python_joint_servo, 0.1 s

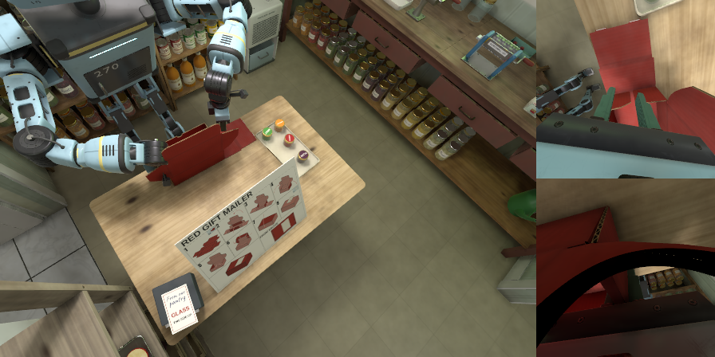R joints 111 21 -93 77 -76 94 -118, 506 -98 21, -33 3 -94, -10 -100 1, 9. L joints 140 29 -117 90 -68 77 -68, 546 167 119, 0 0 -100, 86 -51 0, 36. Torso joints 418. Base. Camera 1050 -153 950, -24 33 -91, 65 75 10
right.servo_j([1.941, 0.364, -1.619, 1.347, -1.328, 1.646, -2.060])
right.gripper.move(0.009)
left.servo_j([2.443, 0.508, -2.035, 1.567, -1.191, 1.346, -1.181])
left.gripper.move(0.036)
torso.move(0.418)
base.move(0.000, 0.000, 0.000)

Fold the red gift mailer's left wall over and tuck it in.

right.servo_j([1.935, 0.358, -1.622, 1.333, -1.322, 1.652, -2.069])
right.gripper.move(0.000)
left.servo_j([2.418, 0.593, -2.013, 1.586, -1.234, 1.371, -1.494])
left.gripper.move(0.025)
